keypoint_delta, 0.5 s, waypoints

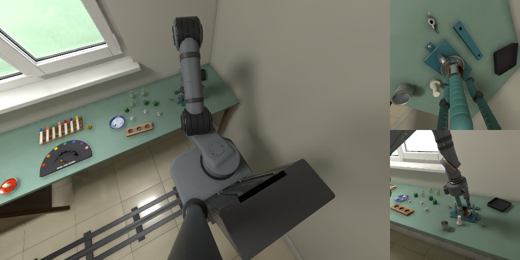R -46 745 653, -3 96 28, -44 -27 86, 41. Base. Camera 800, 0 90 44, 100 0 0

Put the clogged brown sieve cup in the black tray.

R500497501496498508504503492 B500500500
